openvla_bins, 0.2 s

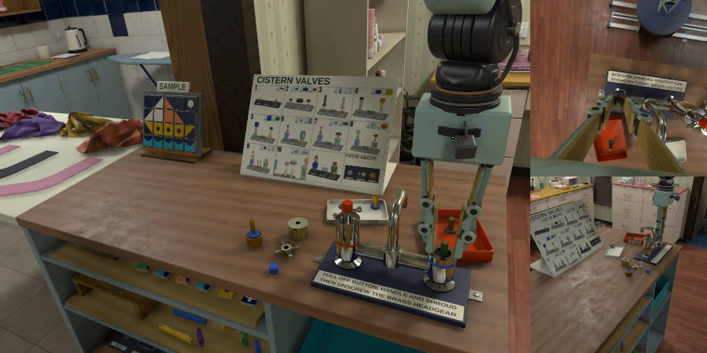R 305 106 667, 10 88 46, -88 -13 45, 30. Camera 1399, -10 -88 -46

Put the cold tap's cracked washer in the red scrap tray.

128 128 128 128 128 128 2
